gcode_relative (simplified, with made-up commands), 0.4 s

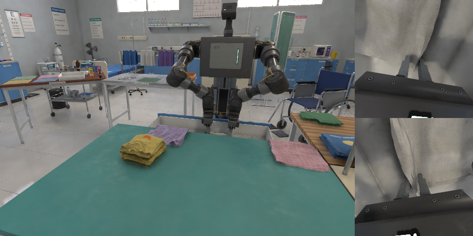R 355 -60 672, 16 9 -98, 99 -1 16, 22. L 356 77 672, 15 -9 -98, -99 0 -15, 22. Base. Camera 1576 63 1277, -89 -25 -37, -27 96 0

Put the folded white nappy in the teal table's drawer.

T1 G91 G1 X-11.0 Y0.0 Z-0.6 A0.4 B8.8 C0.3 S21.8
T2 G91 G1 X-11.4 Y-0.6 Z-1.1 A-0.2 B8.9 C-0.1 S21.9
